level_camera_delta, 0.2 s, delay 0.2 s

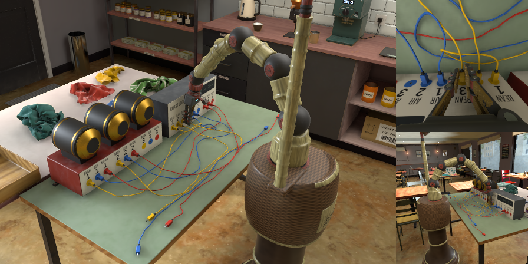R -38 1066 1909, -16 98 10, -55 -1 -83, 13. Base. Camera 1135, 1 51 86, 100 -1 0

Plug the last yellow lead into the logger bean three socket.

R487496510502500503487 B500500500
